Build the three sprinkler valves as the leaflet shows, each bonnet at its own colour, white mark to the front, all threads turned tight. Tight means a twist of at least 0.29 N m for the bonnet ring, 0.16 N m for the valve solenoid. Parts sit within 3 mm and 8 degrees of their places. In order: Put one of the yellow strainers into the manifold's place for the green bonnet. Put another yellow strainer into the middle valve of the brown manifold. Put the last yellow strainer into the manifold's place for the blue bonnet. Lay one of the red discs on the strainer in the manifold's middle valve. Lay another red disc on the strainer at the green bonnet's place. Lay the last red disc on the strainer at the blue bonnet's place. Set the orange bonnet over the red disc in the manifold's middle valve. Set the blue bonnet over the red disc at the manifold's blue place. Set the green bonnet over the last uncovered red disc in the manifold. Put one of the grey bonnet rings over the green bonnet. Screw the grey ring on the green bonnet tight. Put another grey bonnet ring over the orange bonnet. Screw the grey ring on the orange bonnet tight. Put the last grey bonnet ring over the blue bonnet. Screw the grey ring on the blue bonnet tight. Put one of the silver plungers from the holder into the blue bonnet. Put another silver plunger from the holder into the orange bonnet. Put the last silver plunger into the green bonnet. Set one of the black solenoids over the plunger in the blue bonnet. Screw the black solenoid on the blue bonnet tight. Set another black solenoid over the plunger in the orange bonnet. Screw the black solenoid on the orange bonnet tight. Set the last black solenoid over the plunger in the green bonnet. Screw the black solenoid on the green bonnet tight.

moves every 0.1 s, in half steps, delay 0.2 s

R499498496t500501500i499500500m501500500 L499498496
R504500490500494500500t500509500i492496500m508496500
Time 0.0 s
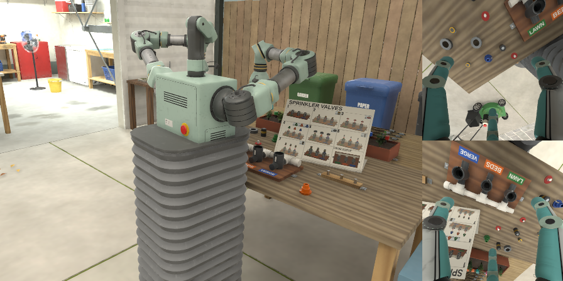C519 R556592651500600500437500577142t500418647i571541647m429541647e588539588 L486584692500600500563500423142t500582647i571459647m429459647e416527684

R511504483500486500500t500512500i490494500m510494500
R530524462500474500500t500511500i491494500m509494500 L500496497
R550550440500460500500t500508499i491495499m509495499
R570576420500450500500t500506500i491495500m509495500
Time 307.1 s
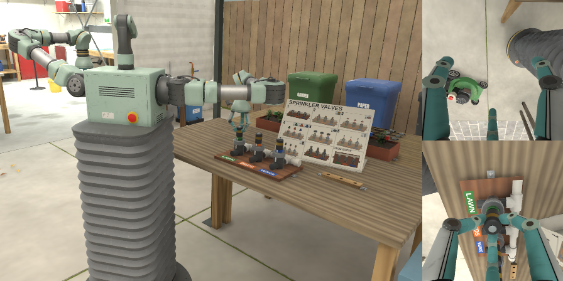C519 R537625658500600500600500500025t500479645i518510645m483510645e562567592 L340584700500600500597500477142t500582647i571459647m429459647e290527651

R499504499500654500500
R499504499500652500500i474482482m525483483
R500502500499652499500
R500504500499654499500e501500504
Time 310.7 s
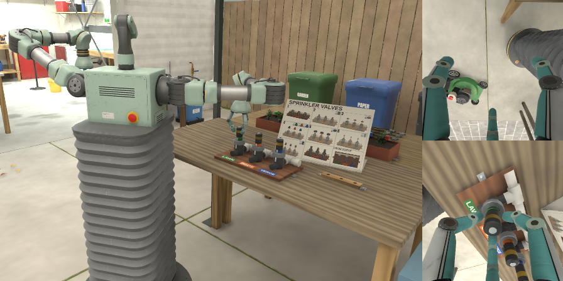C519 R537626658500600500600500509040t500472647i525514646m476514646e562568592 L340584700500600500597500477142t500582647i571459647m429459647e290526651

R499496499500366500500
R499496499500392500500t500505500i497498500m503498500
R499496499500428500500t500506500i491495500m509495500
R499498499500456500500i491495500
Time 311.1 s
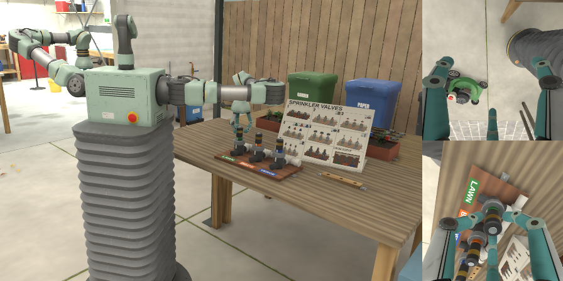C519 R537626658500600500563500577039t500473647i524514646m476514646e562568592 L340584700500600500597500477142t500582647i571459647m429459647e290526651

Rt500506500i496498500m504498500
Rt500505498i496497498m505497498
Rt500514494i484490491m517491491
Rt500521489i474484483m527485483
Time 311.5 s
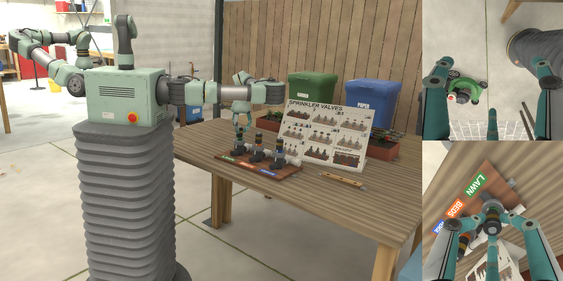C519 R537626658500600500547500588028t500478647i519512647m480511647e562568592 L340584700500600500597500477142t500582647i571459647m429459647e290527651

Rt500523487i471482480m529484480
hold
Rm528485481
hold
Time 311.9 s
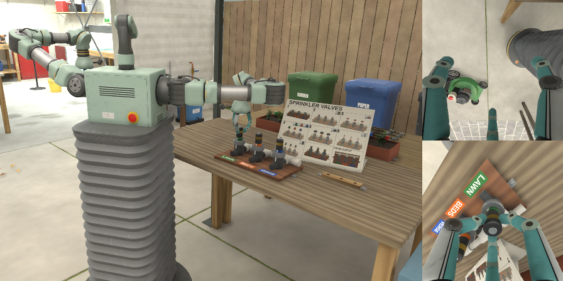C519 R537626658500600500547500588024t500480646i518511646m483510646e562568592 L341584700500600500597500477142t500582647i571459647m429459647e290527651

R497492500e500492503
hold
hold
hold
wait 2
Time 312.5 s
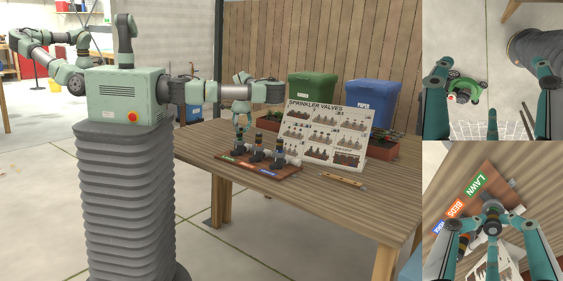C519 R537626658500600500547500588024t500480646i518511646m483510646e562567592 L341584700500600500597500477142t500582647i571459647m429459647e290526651

R497492500500548500500
R497492500500596500500
R497494500500636500500
R497494500501648499500
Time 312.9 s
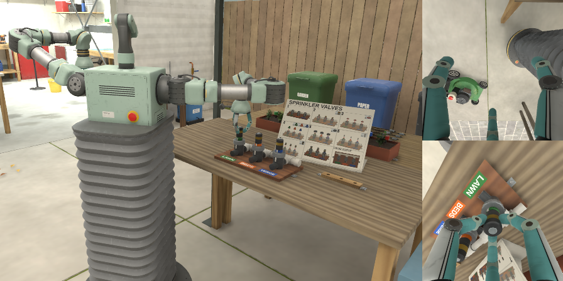C519 R537626658500600499565500576024t500480646i518511646m483510646e562567592 L341584700500600500597500477142t500582647i571459647m429459647e290526651

R497494500501652499500
R497492500501652499500
R497492500500652500500m528486481
R499494499500652500500
